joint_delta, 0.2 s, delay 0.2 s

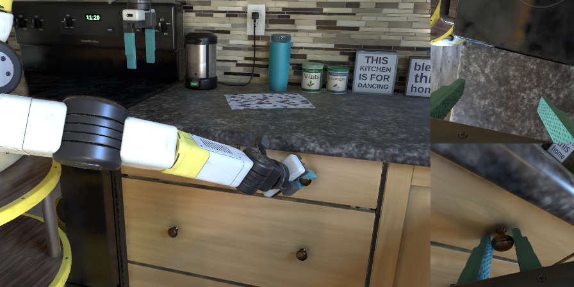R joints -16 99 51 44 39 8 17, 740 468 42, 37 85 -38, 71 1 71, 31. L joints 68 4 1 108 -4 59 -65, 243 568 304, 0 0 -100, 0 100 0, 110. Camera 811 -546 484, -28 90 -33, 96 30 1

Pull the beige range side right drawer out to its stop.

R547495533559488477467469 L500498500501500500500500
